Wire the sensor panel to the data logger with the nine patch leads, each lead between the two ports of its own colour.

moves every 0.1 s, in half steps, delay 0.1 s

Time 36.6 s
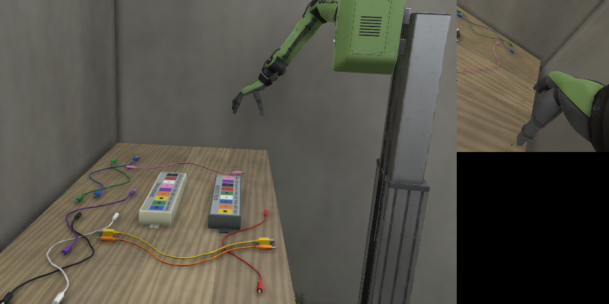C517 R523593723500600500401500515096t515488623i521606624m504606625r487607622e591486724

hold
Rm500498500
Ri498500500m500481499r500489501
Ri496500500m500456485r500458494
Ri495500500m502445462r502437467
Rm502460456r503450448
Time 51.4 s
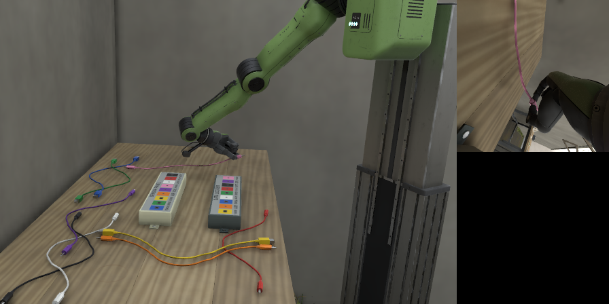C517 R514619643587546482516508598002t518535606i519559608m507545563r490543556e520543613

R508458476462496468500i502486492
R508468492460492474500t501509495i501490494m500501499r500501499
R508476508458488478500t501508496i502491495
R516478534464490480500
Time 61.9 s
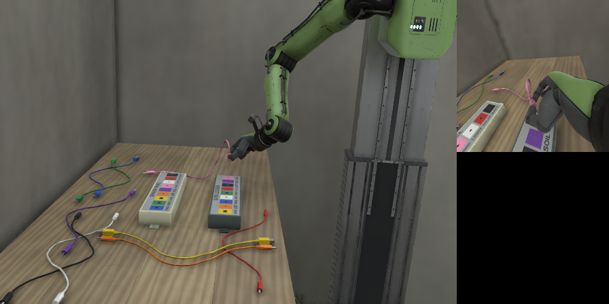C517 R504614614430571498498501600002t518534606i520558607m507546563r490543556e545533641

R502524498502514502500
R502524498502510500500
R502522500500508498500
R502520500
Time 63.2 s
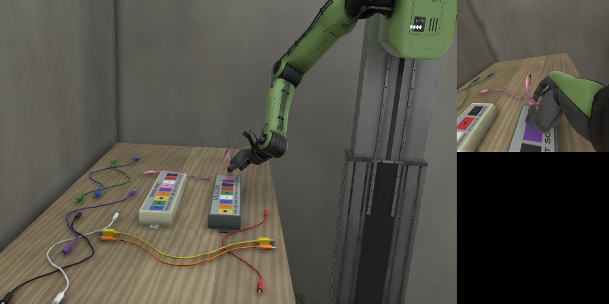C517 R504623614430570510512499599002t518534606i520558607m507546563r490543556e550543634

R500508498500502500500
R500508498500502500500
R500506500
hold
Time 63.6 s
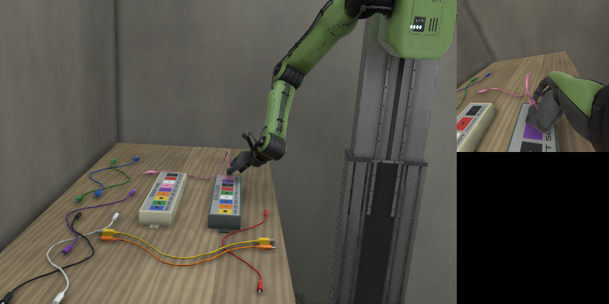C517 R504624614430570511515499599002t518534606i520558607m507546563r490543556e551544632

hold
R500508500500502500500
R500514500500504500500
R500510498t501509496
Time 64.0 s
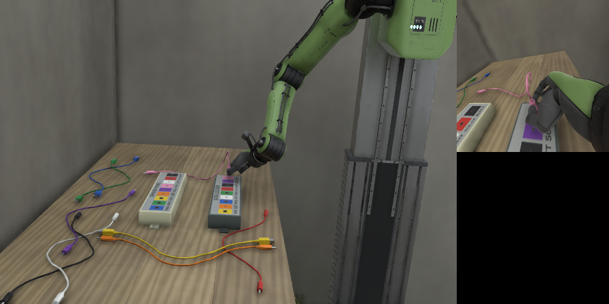C517 R504625614430570511516499599003t518534606i520558607m507546563r490543556e551545632

Rt501511495i501490494
Rt501513494i501488493
Rt502515492i502486491
Rt502517490i503485490
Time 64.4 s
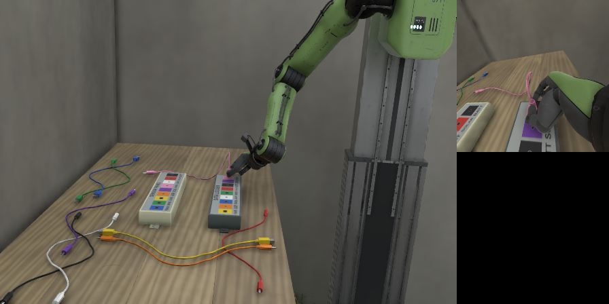C517 R504626614430570512517499599003t519534606i519558607m507546563r490543556e551545631

Rt502519489i504483489
R498502498500500500500t502521487i504481487
R498506498t502523486i505480486
R496510498500502500500t502523485i505479485
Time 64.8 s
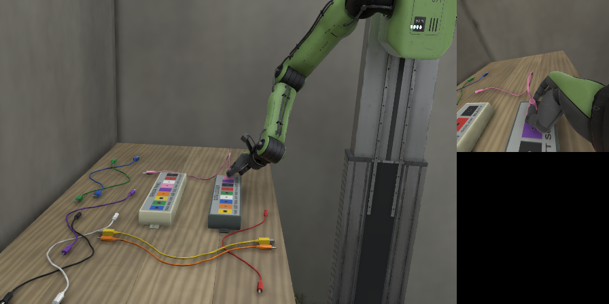C517 R504626615430570513517499599002t519534606i518558607m507546563r490543556e551546631

R494514496500504500500
R494516496
hold
hold
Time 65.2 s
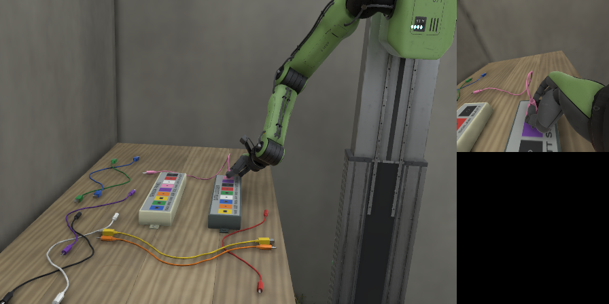C517 R504628614430570515519499598002t519534606i519558607m507546563r490543556e552547629

R498506498t500518489i503484490
R498502498t500507497i501494497
R498502498500500500500t500499500i500501500
Rt499497500i499502500
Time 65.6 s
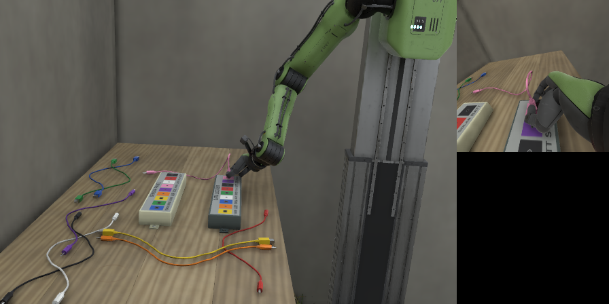C517 R504628614431570514519499598002t520535606i519558607m507546563r490543556e552547629

Rt499496500i499503500
Rt499495500i499504500
Rt499494501i499507500m500499505r500498504
R502498502i499506501m500498507r500497506
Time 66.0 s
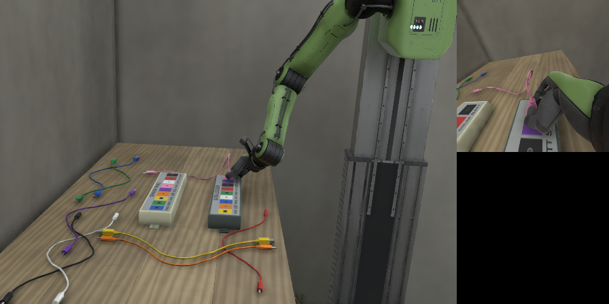C517 R504628614431571514519499598008t519531606i518562607m507546563r490543556e552547629

R506492500t498498500m500498507r500498508
R510484498502500500500m500500506
R514472496504500500500m500500504r500500504
R520458496506498502500m500500503
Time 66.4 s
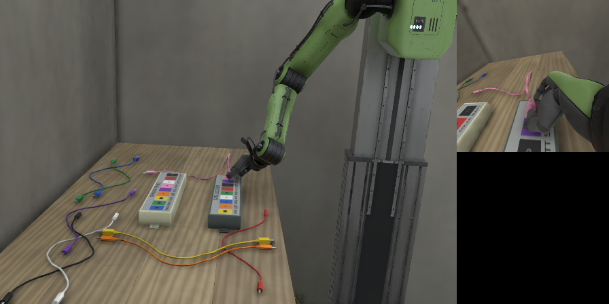C517 R505627614430570515519498598014t517527606i517568608m507543571r490540564e552546630

R522438496508496504500
R522422496510492504500
R518414496506484502500
R514414498504478502500
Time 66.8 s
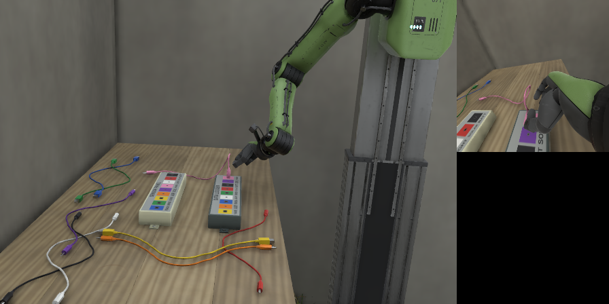C517 R509614613429568516516493599014t517527606i517568608m507543574r490540566e550542635

R510432500500476498500
R508456500498478496500
R504476500
R502488500
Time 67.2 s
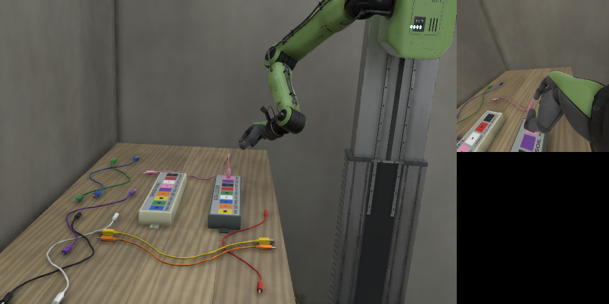C517 R512600612428569504499493600014t517527606i517568608m507543574r490540566e544531643

hold
hold
hold
R494496494488506510500
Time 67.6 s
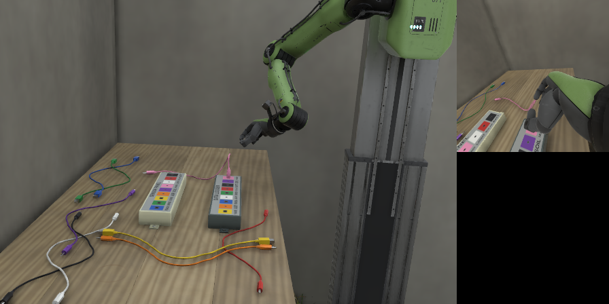C517 R513598612428569503498493600014t517527606i517568608m507543574r490540566e543529643

R488492488476512520500
R484488482464516526500
R482486478456520532500
R480488478454522532500
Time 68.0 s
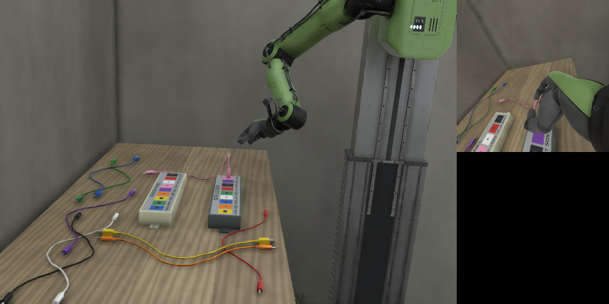C517 R510596610419559499505509599014t517527606i517568608m507543574r490540566e542528642

R480490478454524532500
R480490478452524532500
R480492478452524530500
R482494478452524528500
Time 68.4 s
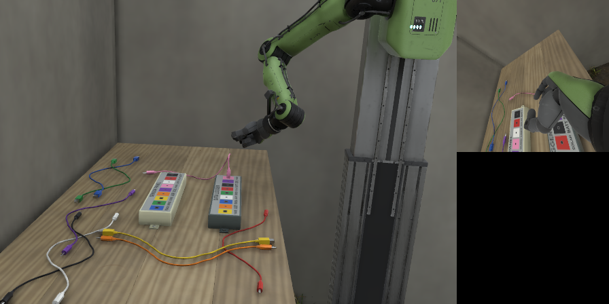C517 R505593605407536497515545588014t517527606i517568608m507543574r490540566e538527640

R480494478450524528500
R480494478450526526500
R480496478450526526500
R480496478450526524500
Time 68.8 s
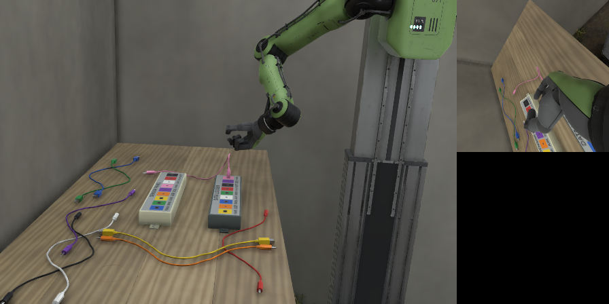C517 R500591600401516506516577562014t517527606i517568608m507543574r490540566e535526637

R480496478450526524500
R480498478448526522500
R480498478448526520500
R478498478448526520500
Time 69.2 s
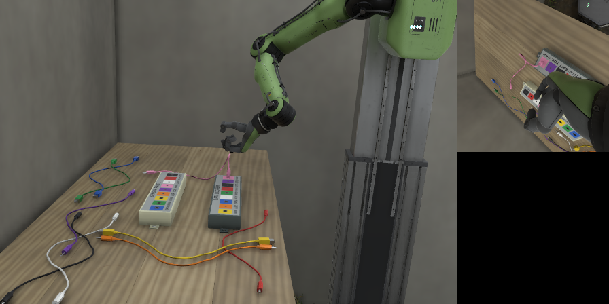C517 R495590596403503523509596526014t517527606i517568608m507543574r490540566e532524633

R478498476448526520500
R480500476448526518500
R480500478446526516500
R478500478446526516500
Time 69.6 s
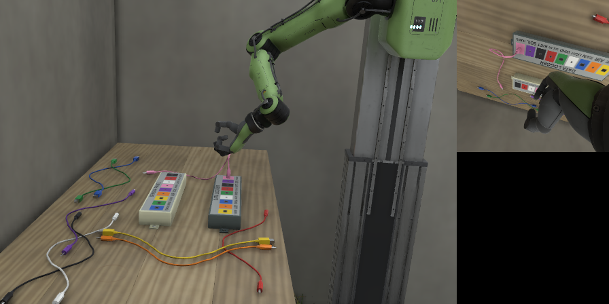C517 R491589592409501541495599487014t517527606i517568608m507543574r490540566e528522630

R478502478446526514500
R478502478446528514500
R478502480446528512500
R478502478446526512500
